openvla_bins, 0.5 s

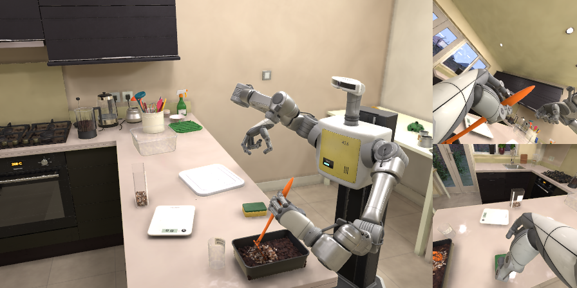R 165 40 1415, 2 99 -16, -94 8 32, 30, tips 14 19 122, 16 83 123, 7 47 80, -11 43 71. L 212 179 1153, -21 -38 90, 82 44 37, 7, tips 16 -37 133, 27 -61 135, 6 -60 135, -12 -59 130. Base. Camera 791, -2 -94 -34

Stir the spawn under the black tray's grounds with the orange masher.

128 128 128 128 128 128 75 128 128 128 128 128 128 128 128 128 128 128 128 134 130 109 128 128 128 0 128 128 129 127 132 125 128 128 128 128 128 128 128 128 128
